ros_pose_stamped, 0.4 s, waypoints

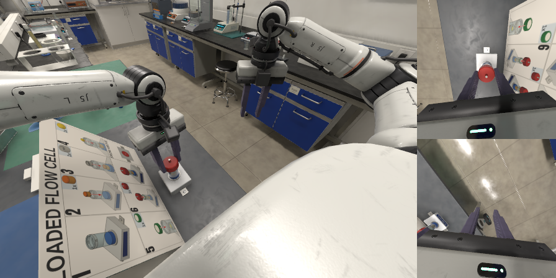R 390 -419 982, 0 0 -100, -63 -78 0, 41. L 421 -109 909, 0 0 -100, -17 99 0, 47. Base. Camera 134 -47 1308, 54 -40 -74, -60 -80 0
right_pose: {position: {x: 0.3897, y: -0.4190, z: 0.9819}, orientation: {x: 0.943, y: -0.333, z: 0.000, w: 0.001}}
right_gripper: {position: 0.0407}
left_pose: {position: {x: 0.4206, y: -0.1093, z: 0.9086}, orientation: {x: 0.086, y: -0.996, z: 0.000, w: 0.002}}
left_gripper: {position: 0.0466}
base: {forward: 0.0000, left: 0.0000, turn_left: 0.000}

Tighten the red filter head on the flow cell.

right_pose: {position: {x: 0.3898, y: -0.4188, z: 0.9821}, orientation: {x: 0.943, y: -0.332, z: 0.000, w: 0.000}}
left_pose: {position: {x: 0.4206, y: -0.1092, z: 0.9077}, orientation: {x: -0.325, y: -0.946, z: 0.000, w: 0.002}}
left_gripper: {position: 0.0368}
base: {forward: 0.0000, left: 0.0001, turn_left: 0.000}
